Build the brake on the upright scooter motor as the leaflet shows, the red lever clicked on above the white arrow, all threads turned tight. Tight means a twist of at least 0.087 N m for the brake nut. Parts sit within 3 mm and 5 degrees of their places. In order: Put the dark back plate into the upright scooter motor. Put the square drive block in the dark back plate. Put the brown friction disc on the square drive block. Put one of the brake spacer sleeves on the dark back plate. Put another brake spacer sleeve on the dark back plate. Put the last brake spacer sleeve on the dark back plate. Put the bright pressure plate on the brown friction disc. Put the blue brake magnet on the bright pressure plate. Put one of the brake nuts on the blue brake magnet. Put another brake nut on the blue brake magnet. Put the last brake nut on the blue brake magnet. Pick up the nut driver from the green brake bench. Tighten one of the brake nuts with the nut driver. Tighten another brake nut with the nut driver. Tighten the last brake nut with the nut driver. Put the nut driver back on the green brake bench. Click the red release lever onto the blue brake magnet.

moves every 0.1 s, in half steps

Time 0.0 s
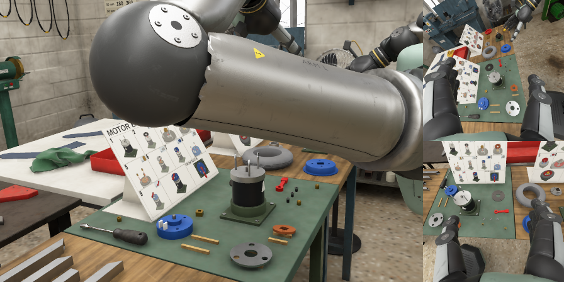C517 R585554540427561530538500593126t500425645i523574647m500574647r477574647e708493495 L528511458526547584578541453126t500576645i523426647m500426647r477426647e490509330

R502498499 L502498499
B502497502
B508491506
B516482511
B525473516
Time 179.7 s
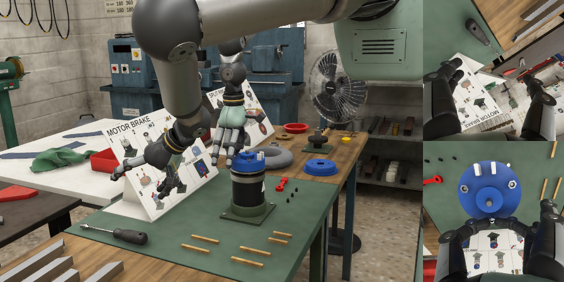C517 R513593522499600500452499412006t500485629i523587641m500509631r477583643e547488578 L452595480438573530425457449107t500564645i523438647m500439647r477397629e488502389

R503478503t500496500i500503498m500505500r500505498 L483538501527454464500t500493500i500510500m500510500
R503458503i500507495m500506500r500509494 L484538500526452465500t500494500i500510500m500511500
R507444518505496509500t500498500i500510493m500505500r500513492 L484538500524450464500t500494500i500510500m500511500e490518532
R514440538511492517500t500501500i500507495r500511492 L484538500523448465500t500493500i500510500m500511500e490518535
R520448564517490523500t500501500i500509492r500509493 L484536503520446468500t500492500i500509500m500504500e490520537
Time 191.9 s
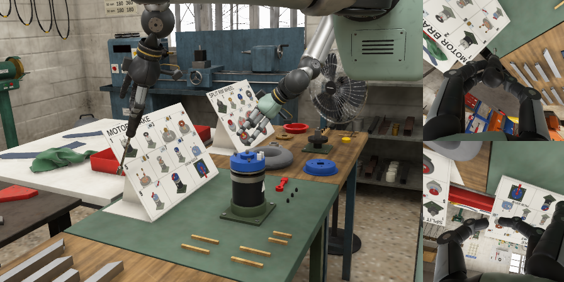C517 R527587588434565539474529408015t500483629i523603629m500515631r477602630e613494618 L451550499464591521523531408020t500518644i523482646m500480646r477422645e480479411

L594450533496484480500e506408563
L595456532496484480500e513410562
L598460535496484480500e520410564
L598466535496484480500e526416562
L599470534496482480500e533418564
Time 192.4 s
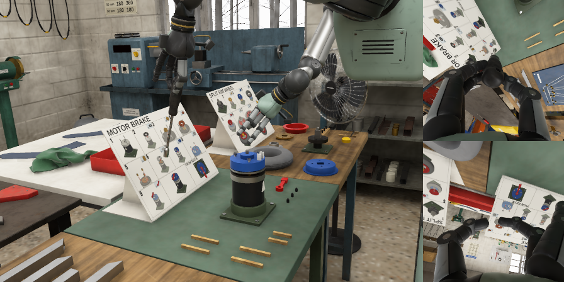C517 R527587588434565539474529408015t500483629i523603629m500515631r477602630e613494618 L477539508478597514542522412020t500518644i523482646m500480646r477422645e484455427

L598476532496482480500e536428561
L599478534494484481500e531452561
L601484532494484481500e521480561
L595490532494484481500e512498558
L580496526494486484500e509504550
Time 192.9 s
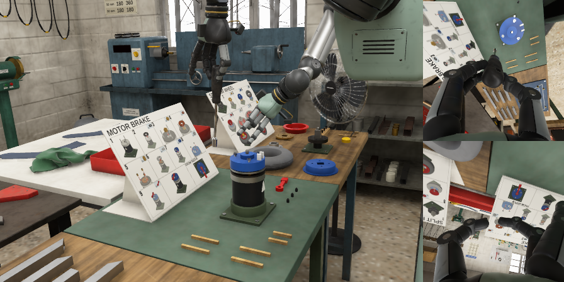C517 R527587588434565539474529408015t500483629i523603629m500515631r477602630e613494618 L501535517492599507557510418020t500518644i523482646m500480646r477422645e491444443

L561504519495490488500e505508540
L536506509499494493500
L514502501
hold
hold
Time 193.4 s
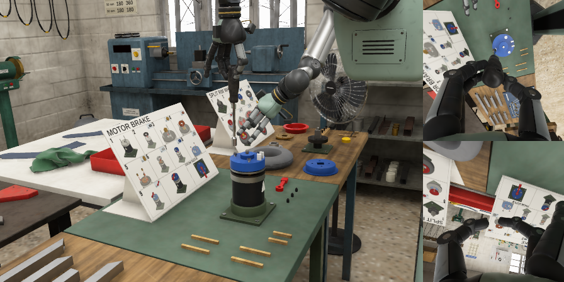C517 R527587588434565539474529408015t500483629i523603629m500515631r477602630e613494618 L512536521499600504563504422020t500518644i523482646m500480646r477422645e492445449

hold
Lt500474488i500524490
hold
L502500496
hold
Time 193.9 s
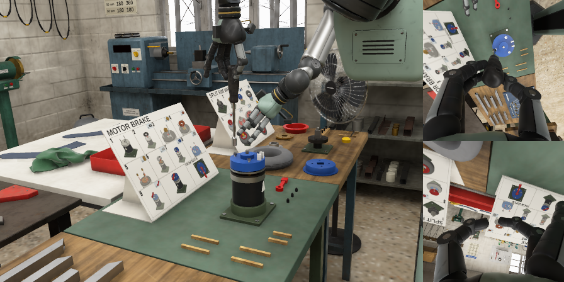C517 R527587588434565539474529408015t500483629i523603629m500515631r477602630e613494618 L512536521499600504563504422020t500518644i523482647m500480646r477422645e492445449

hold
hold
hold
L502510493
L501520489502500499500
L501522489
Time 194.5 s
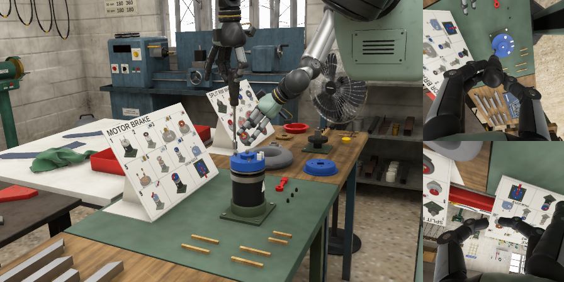C517 R527587588434565539474529408015t500483629i523603629m500515631r477602630e613494618 L513539520499600504563504422020t500518644i523482647m500480646r477422645e491447448

L501516492
L502512496
L502508499500508500500
L500504500500546500500
L496504501500588500500e507488505
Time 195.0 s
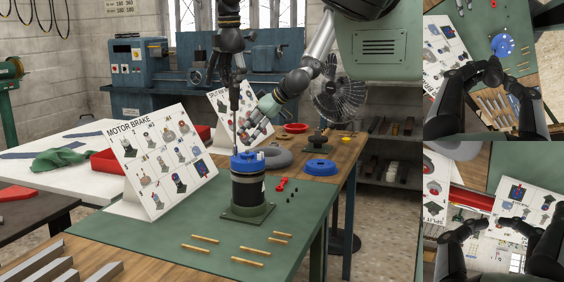C517 R527587588434565539474529408015t500483629i523603629m500515631r477602630e613494618 L512541520500600505551504414020t500518644i523482646m500480646r477422645e490448449

L494504505500608500500
L497504505500614500500
L500504506500616500500t500475488i500525489m500521492e517482517
L501504507500612500500
L505502506501614502500
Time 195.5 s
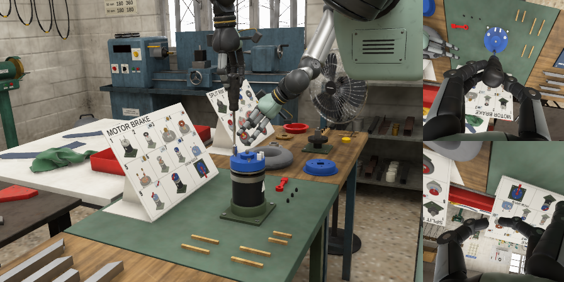C517 R527587588434565539474529408015t500483629i523603629m500515631r477602630e612494618 L511541522504600502452504412020t500518644i523482646m500481646r477422645e494443452

L507502505501614502500e522480523
L508504504500614500500e528476526
L508504501500612500500e528478526
L510502499500612500500
L512502498500612500500
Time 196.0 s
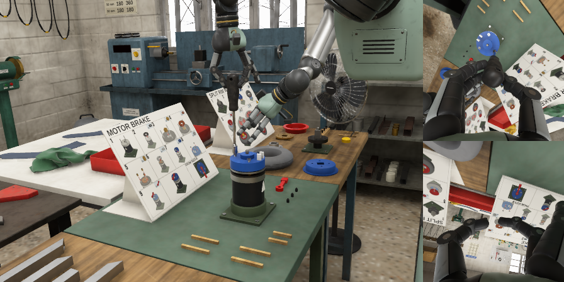C517 R527587588434565539474529408015t500483629i523603629m500515631r477602630e613494618 L513541524504600497400504499020t500518644i523482647m500481646r477422645e501436457

L510504497500612500500e532474520
L510502494500614500500e536470517
L512502490500614500500e532474512
L509502489500614500500e530476511
L508502488500614500500e531476508
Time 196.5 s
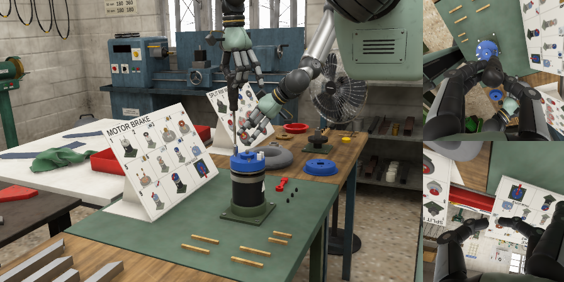C517 R527587588434565539474529408015t500483629i523603629m500515631r477602630e612494618 L516542524500600496449503586020t500518644i523482646m500481646r477422645e509429460

L507502486500616500500e529478504
L504502486500616500500e528478502
L503502485498612501500e527478501
L500502484498614501500e526480499
L498502486500612500500e520484496
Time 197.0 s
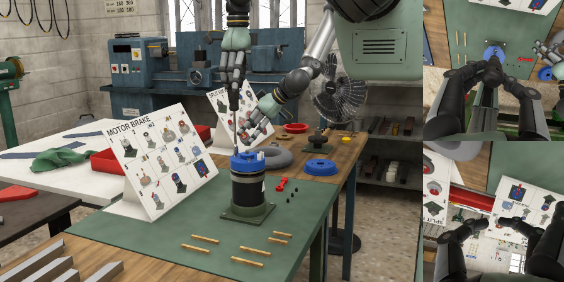C517 R527587588434565539474529408015t500483629i523603629m500515631r477602630e612494618 L517542521496600498550504586020t500518644i523482646m500481646r477422645e517422460

L494502487500614500500e499494490
L492502488500612500500e487504488
L491502489500612500500e483508486
L491502492500612500500
L492502494500612500500
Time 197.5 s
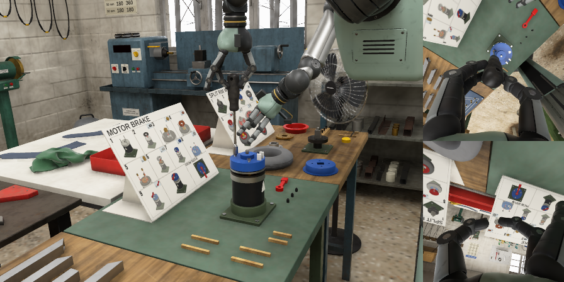C517 R527587588434565539474529408015t500483629i523603629m500515631r477602630e613494618 L514542519497600503600503499020t500518644i523482646m500481646r477422645e516421455

L493502495500608503500
L496502495500568503500
L499502496500522500500
hold
hold
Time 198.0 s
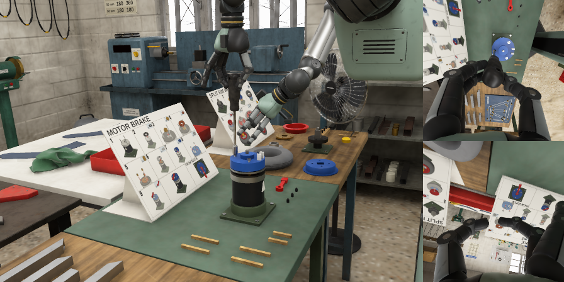C517 R527587588434565539474529408015t500483629i523603629m500515631r477602630e613494618 L513542519498600504587504450020t500518644i523482646m500481646r477422645e518420455

L500494497
L503488497500492500500
L506488498500452500500
L510492497500408500500e490508503
L512496498500388500500e487512509
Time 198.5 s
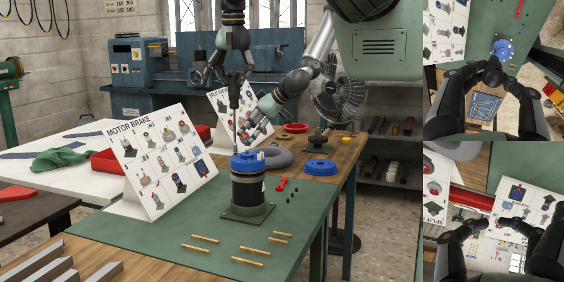C517 R527587588434565539474529408015t500483629i523603629m500515631r477602630e613494618 L514540519497600503599504484020t500518644i523482646m500481646r477422645e517420454

L510498499500384500500e483516511
L508500504502384499500e482518513
L508500504502384499500e483520514
L507498505500382500500
L505498506500382500500
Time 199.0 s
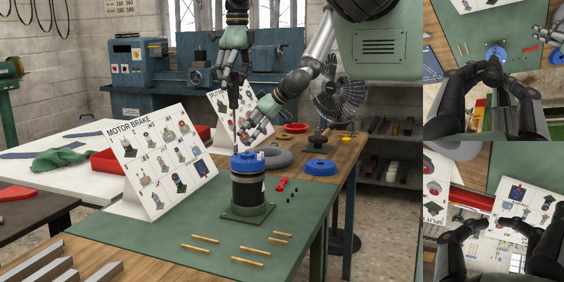C517 R527587588434565539474529408015t500483629i523603629m500515631r477602630e612494618 L516540520496600499567504574020t500518644i523482646m500481646r477422645e512425457

L504498507500384500500
L501498507500382500500e476528512
L497498505500382500500t500476489i500526488
L494498505500382500500e475528505
L493500504500384500500e474528501
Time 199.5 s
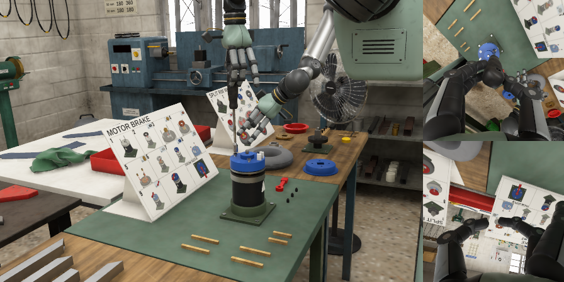C517 R527587588434565539474529408015t500483629i523603629m500515631r477602630e613494618 L516540523499600495464504593020t500518644i523482646m500481646r477422645e505432459

L493500501500382500500e472530498
L492498499500384500500
L490498498500384500500
L490498495500382500500e474530488
L492498494500384500500e477526485
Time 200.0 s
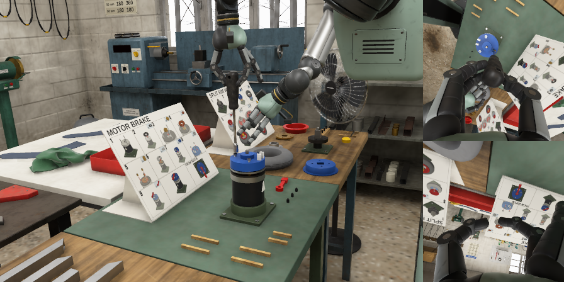C517 R527587588434565539474529408015t500483629i523603629m500515631r477602630e613494618 L513540524504600497400504498020t500518645i523482646m500481646r477422645e497440456

L495498491500384500500e476526484
L495498488500384500500e474526482
L494498487500384500500e477526483
L497500487500382500500e480526483
L501500486500382500500e483524486
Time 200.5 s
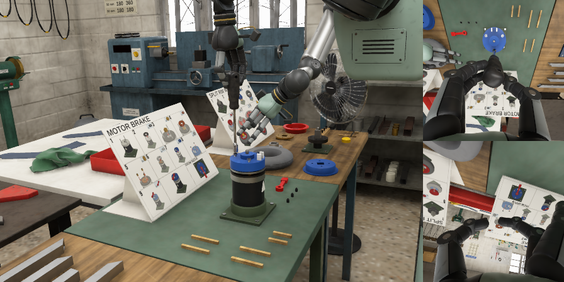C517 R527587588434565539474529408015t500483629i523603629m500515631r477602630e613494618 L511540522504600502456503410020t500518645i523482646m500481646r477422645e491447451

L502498487500384500500e485520489
L505498488500384500500e488518492
L507498489500392500500e500496494
L505498490500430500500e506484495
L503496495500474500500e504490499
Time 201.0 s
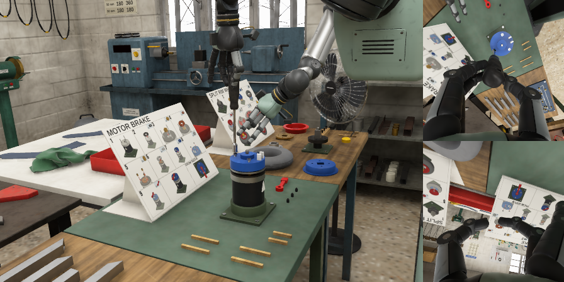C517 R527587588434565539474529408015t500483629i523603629m500515631r477602630e613494618 L512540520500600504548503412020t500518645i523482646m500481646r477422645e490448448

hold
hold
L499508498
L499516498500508500500
L498512501500546500500
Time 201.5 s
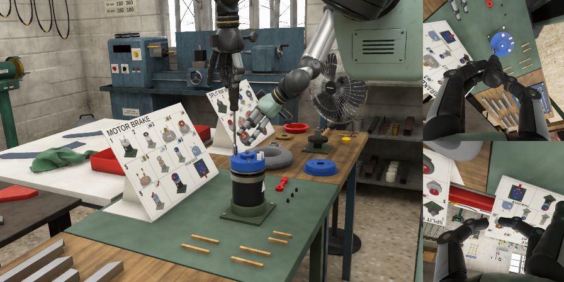C517 R527587588434565539474529408015t500483629i523603629m500515631r477602630e613494618 L512541520501600504549503413020t500518645i523482646m500481646r477422645e490449449

L495504504500588500500e506490508
L497506505500608500500
L498506507500612500500e516484515
L501504507500612500500
L504504507500614500500
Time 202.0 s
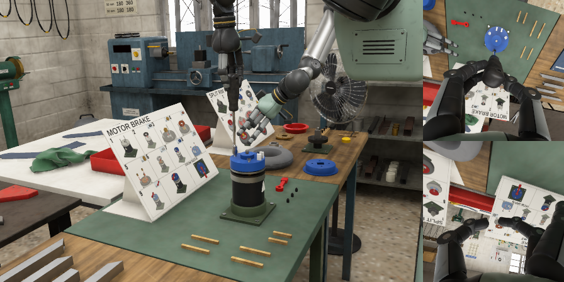C517 R527587588434565539474529408015t500483629i523603629m500515631r477602630e613495618 L511542523504600502457503410020t500518645i523482646m500481646r477422645e493445452

L507504505500612500500e519480523
L508504504500612500500e524474522
L508504501501614502500e525476523
L511504501500612500500
L512504498500612500500e528478521
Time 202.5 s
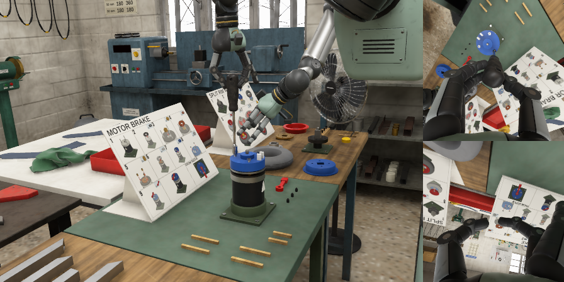C517 R527587588434565539474529408015t500483629i523603629m500515631r477602630e612494618 L513542524503600498402503481020t500518645i523482646m500481646r477422645e499438457

L510504497500612500500e530474517
L510504494500612500500e529476515
L512504492500614500500e530476514
L509504489500614500500e529476509
L508504488500614500500e528476508
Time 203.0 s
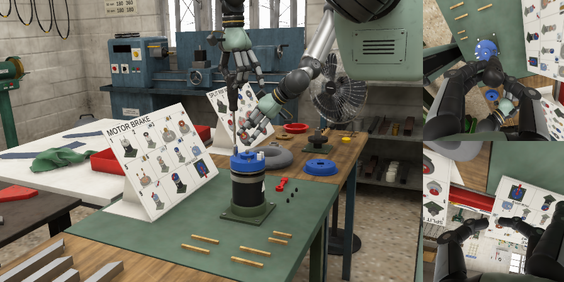C517 R527587588434565539474529408015t500483629i523603629m500515631r477602630e613494618 L515542524499600496443503582020t500518645i523482646m500481646r477422645e508430460

L507504486500612500500e528476505
L505504485500612500500e525478502
L504504486500612500500e524480501
L501504486500612500500e524480498
L498504486500610500500e521482497
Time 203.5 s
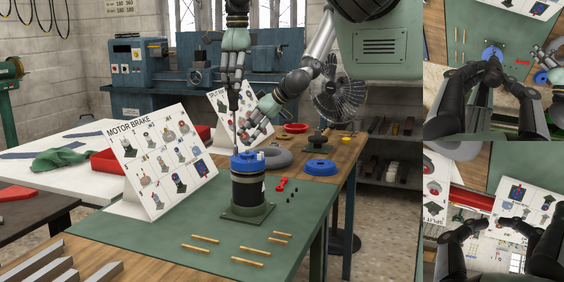C517 R527587588434565539474529408015t500483629i523603629m500515631r477602630e612494618 L516542522496600499542503591020t500518645i523482646m500481646r477422645e515423460

L496504485498612501500e519486497
L494504487498612501500e499498493
L492504488500614500500e487504488
L491504489500612500500e480508486
L491504492500612500500
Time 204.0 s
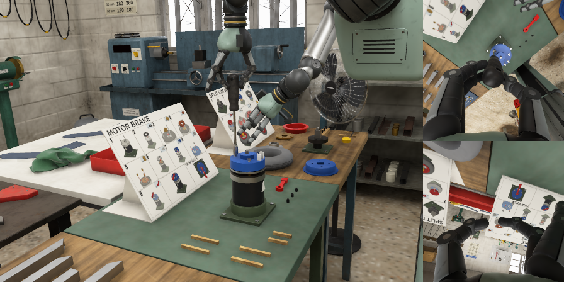C517 R527587588434565539474529408015t500483629i523603629m500515631r477602630e612494618 L515542520496600502599503510020t500518645i523482646m500481646r477422645e515422456

L490504495500614500500
L492504496500606503500
L497504497500566503500
L500504497500524500500
hold
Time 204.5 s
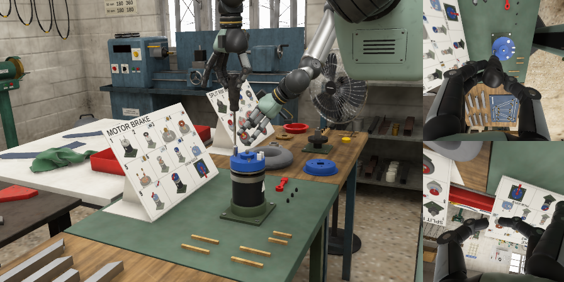C517 R527587588434565539474529408015t500483629i523603629m500515631r477602630e613494618 L513542520499600504582503442020t500518645i523482646m500481646r477422645e517420455

hold
L500496494
L502488496500492500500
L507490496500452500500
L512494495500410500500e491508502
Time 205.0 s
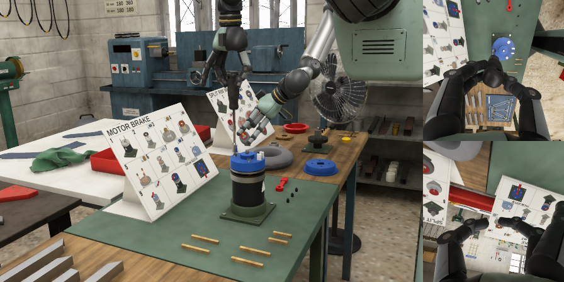C517 R527587588434565539474529408015t500483629i523603629m500515631r477602630e613494618 L513541520499600504590503456020t500518645i523482646m500481646r477422645e516420454

L513498497500392500500e487512506
L510498499500386500500e484514509
L508498501500388500500e483516511
L508498504500388500500
L507498505500388500500
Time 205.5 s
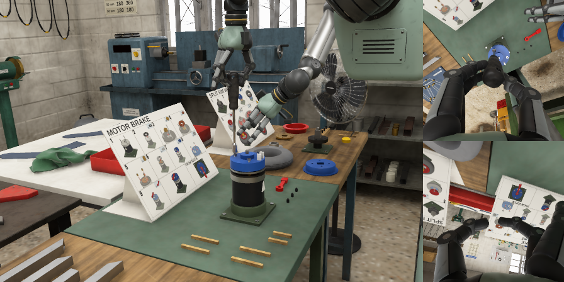C517 R527587588434565539474529408015t500483629i523603629m500515631r477602630e612494618 L516541520496600500583503555020t500518645i523482646m500481646r477422645e512424456

L507498505500388500500
L505500506500386500500e483522514
L501498507501388502500e485522513
L500498506500388500500
L498498507500386500500t500476489i500526487
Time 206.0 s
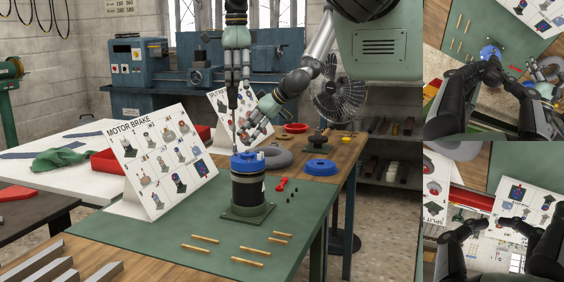C517 R527587588434565539474529408015t500483629i523603629m500515631r477602630e613494618 L516540523497600497503503600020t500518645i523482646m500481646r477422645e507430459

L495500504500388500500e477526507
L493498504500386500500
L493498501500388500500
L493498501500386500500e475530495
L492500496500386500500
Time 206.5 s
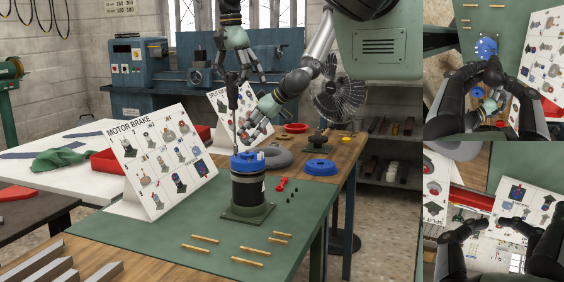C517 R527587588434565539474529408015t500483629i523603629m500515631r477602630e612494618 L514541524502600496409504542020t500519645i523482646m500481646r477422645e500438458

L492498496500386500500
L492498494500388500500e476526487
L492500491500386500500e479524484
L494498490500388500500e479524484
L495498488500386500500e479526484
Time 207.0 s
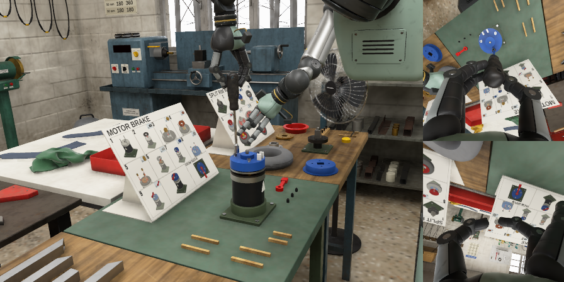C517 R527587588434565539474529408015t500483629i523603629m500515631r477602630e613494618 L512541524504600500420503440020t500519645i523482646m500481646r477422645e493445454

L497498487500388500500e481524484
L500498487500386500500e493504485
L502498487500386500500e497498487
L504498486500386500500e492508488
L507498486500386500500e489514491
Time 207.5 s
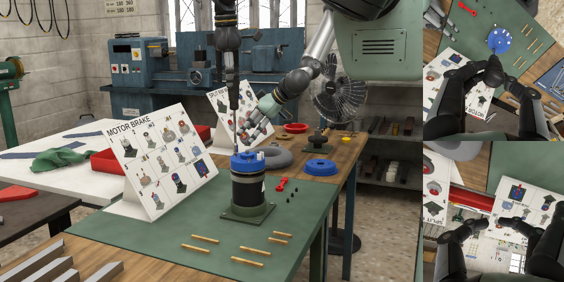C517 R527587588434565539474529408015t500483629i523603629m500515631r477602630e613494618 L511541521502600503514503401020t500519645i523482646m500481646r477422645e490448449

L507498489502396499500e492514496
L504500492500436500500
L502498496500476500500
hold
hold
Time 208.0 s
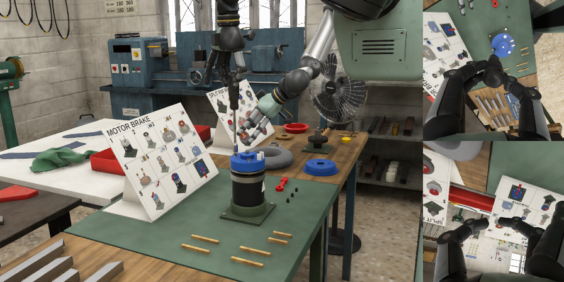C517 R527587588434565539474529408015t500483629i523603629m500515631r477602630e613494618 L512541520500600504560503420020t500519645i523482646m500481646r477422645e489450449

L502506496
L502512496499508498500
L500510500499546498500
L497504503500588500500
L497504505500612500500e511486509
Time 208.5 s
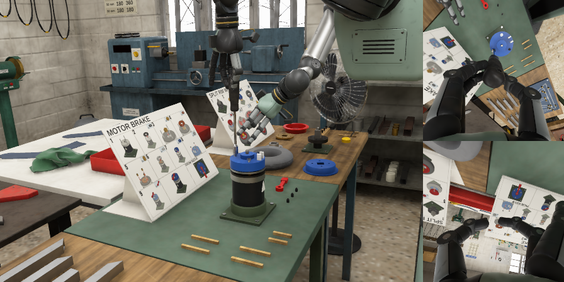C517 R527587588434565539474529408015t500483629i523603629m500515631r477602630e613494618 L512542521502600503540502409020t500519645i523482646m500481646r477422645e489450450

L500504506500616500500
L501504507500614500500e516482518
L502504506500614500500
L505504506500616500500e522476523
L508504504500614500500e525476523
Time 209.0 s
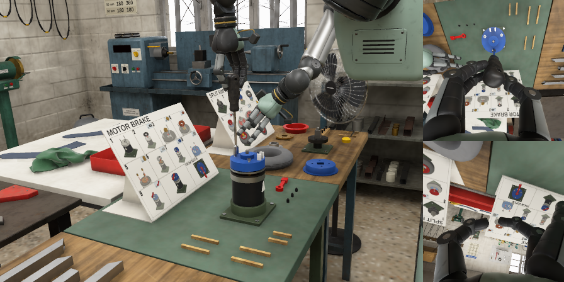C517 R527587588434565539474529408015t500483629i523603629m500515631r477602630e613494618 L512542523504600500432503427020t500519645i523482646m500481646r477422645e494444454

L508504501500616500500e525476523
L508504501500612500500
L510504499500616500500
L512504498500614500500e528476518
L512504495500612500500e530474514
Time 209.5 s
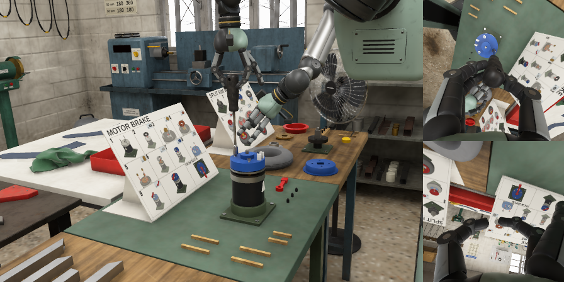C517 R527587588434565539474529408015t500483629i523603629m500515631r477602630e612494618 L514542525502600496403502524020t500519645i523482646m500481646r477422645e501437459

L512504492500616500500e528474511
L509504489500614500500e525476508
L508504488500612500500e525476505
L507504486500614500500e525476502
L505504485500614500500e524478501
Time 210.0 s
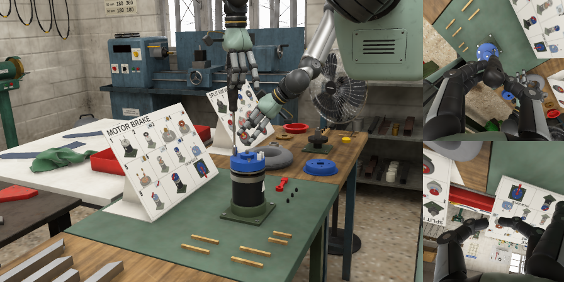C517 R527587588434565539474529408015t500483629i523603629m500515631r477602630e612494618 L516542523497600497474502597020t500519645i523482646m500481646r477422645e509429460

L504504486500616500500e523478499
L501504486500614500500e521480497
L500504484500616500500e520482496
L498504486500616500500e519484494
L494504487500614500500e517486496
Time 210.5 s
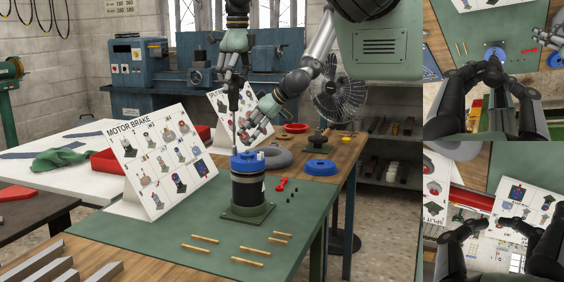C517 R527587588434565539474529408015t500483629i523603629m500515631r477602630e612494618 L516542521496600500564502577020t500519645i523482646m500481646r477422645e515422458

L492504488498616501500e498498491
L492504491498616501500e491504492
L491504492500616500500e500498497
L490504495500612500500e513492502
L493504495500606500500e514494507
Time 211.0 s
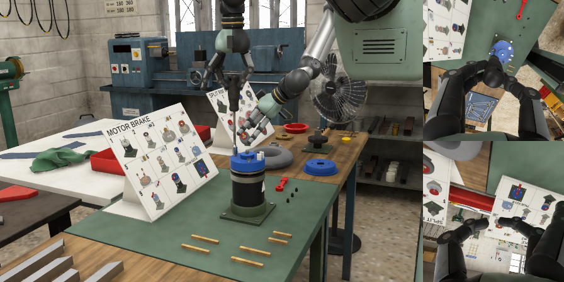C517 R527587588434565539474529408015t500483629i523603629m500515631r477602630e612494618 L514542520498600504598503480020t500519645i523482646m500481646r477422645e517420456

L497504497500566500500
L499504496500526500500
hold
hold
L502496496
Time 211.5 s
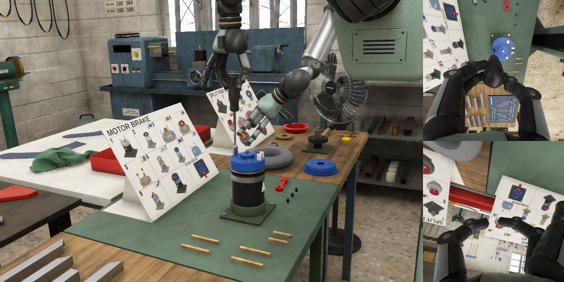C517 R527587588434565539474529408015t500483629i523603629m500515631r477602630e613494618 L513542520500600504583502444020t500519645i523482646m500481646r477422645e518420456

L502488496500494500500
L507488496500454500500
L512492495500410500500
L512498495500390500500e484512503
L510500499500388500500e485514507
